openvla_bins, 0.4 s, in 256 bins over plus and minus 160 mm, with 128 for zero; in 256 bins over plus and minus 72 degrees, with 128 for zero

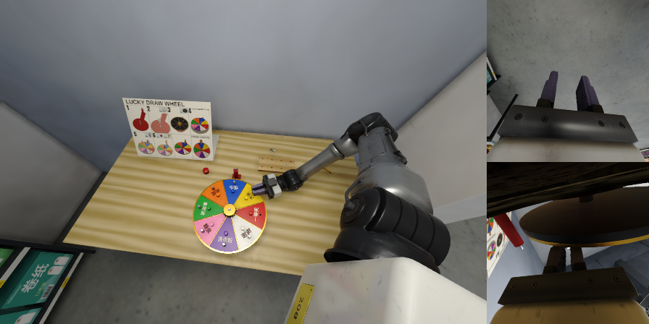R 50 126 707, -96 27 -8, 27 80 -53, 12. L -351 496 330, 0 55 83, 100 6 -3, 34. Base. Head -56 57. Camera 736, 0 -55 -83

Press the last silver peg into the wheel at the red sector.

128 128 128 128 128 128 75 128 128 128 128 128 128 92 128 128 128 128 128
